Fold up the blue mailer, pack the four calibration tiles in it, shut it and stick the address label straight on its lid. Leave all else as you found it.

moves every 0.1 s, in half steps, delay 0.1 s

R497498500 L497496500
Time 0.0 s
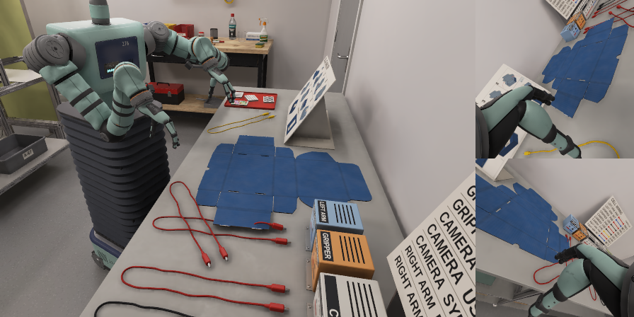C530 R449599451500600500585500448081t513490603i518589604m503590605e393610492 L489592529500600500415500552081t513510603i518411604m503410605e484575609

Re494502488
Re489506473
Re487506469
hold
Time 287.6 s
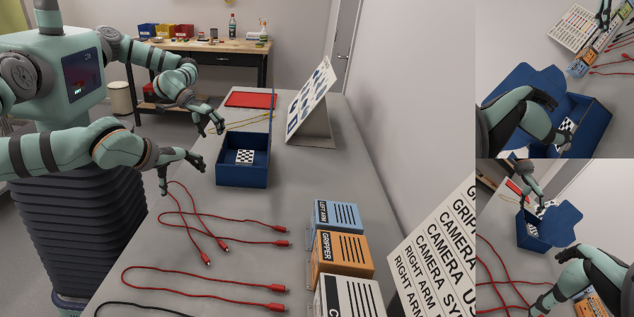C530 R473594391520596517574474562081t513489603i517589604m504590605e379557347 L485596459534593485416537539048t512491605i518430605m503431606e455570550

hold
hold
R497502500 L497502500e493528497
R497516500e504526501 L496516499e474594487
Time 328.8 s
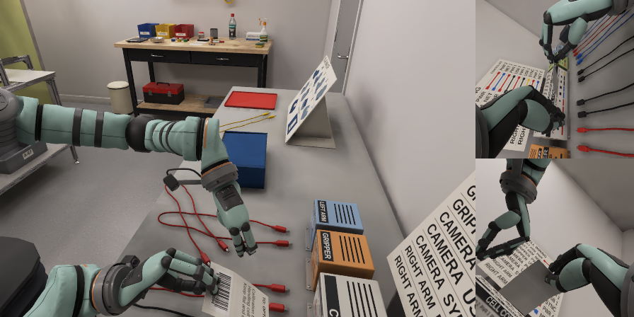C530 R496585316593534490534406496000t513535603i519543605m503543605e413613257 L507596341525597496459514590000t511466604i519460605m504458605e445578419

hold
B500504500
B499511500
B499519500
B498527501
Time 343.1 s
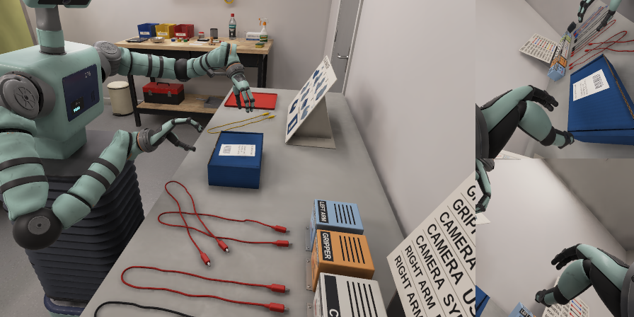C530 R476587430593534487534406495053t513507604i518571605m503572605e395614372 L511589494516598488454518587052t513493605i518429606m504428605e447575569

done
